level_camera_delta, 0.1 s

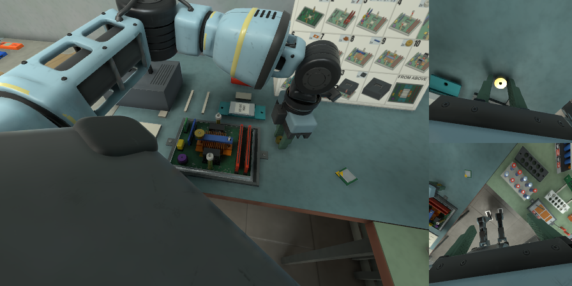R 306 83 -28, 0 100 0, 73 0 -69, 110. L 180 386 294, -1 100 0, 5 0 -100, 32. Base. Head 43 54. Camera 399, 0 81 59, 100 0 0

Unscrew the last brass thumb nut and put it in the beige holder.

R500500500 L500498500500500500506 B500500500
